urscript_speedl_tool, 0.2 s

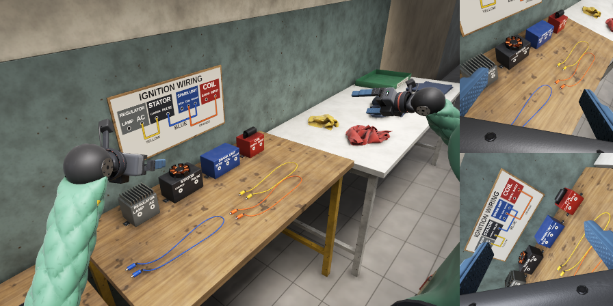R 451 402 1070, -64 23 74, 64 69 34, 110. L -256 394 709, 18 46 87, 98 4 -22, 110. Camera 830, -3 47 88, 100 6 0

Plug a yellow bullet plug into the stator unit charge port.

speedl(in_tool([0.046, -0.047, 0.133, 0.29, 0.18, 0.67]), a=5) # right
rq_move(0) # right
speedl(in_tool([0.000, 0.000, 0.000, 0.00, 0.00, 0.00]), a=5) # left
rq_move(0) # left
